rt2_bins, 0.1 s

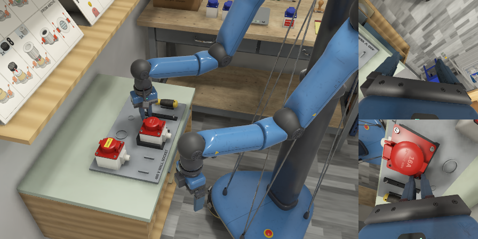R 538 -247 95, 0 0 -100, 99 -12 0, 17. L 568 172 123, 0 0 -100, 0 100 0, 94. Base. Camera 868 694 1025, -33 -64 -69, -89 46 -1

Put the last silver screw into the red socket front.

0 128 128 134 128 128 128 193 128 128 128 128 128 128 0 128 128 128
